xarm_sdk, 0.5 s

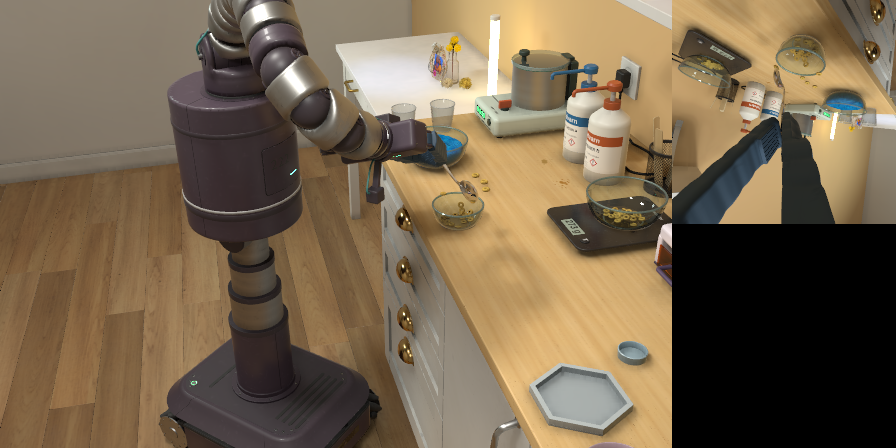R 603 -108 187, 14 86 -49, -93 -6 -36, 3. Camera 1255 -1300 831, -52 69 -50, 82 57 -5
arm.set_servo_cartesian([602.6, -108.0, 187.1, -143.5, 52.6, -56.0])
arm.set_gripper_position(25)

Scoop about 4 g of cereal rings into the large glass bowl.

arm.set_servo_cartesian([600.2, -110.9, 139.5, -141.0, 52.2, -53.2])
arm.set_gripper_position(0)
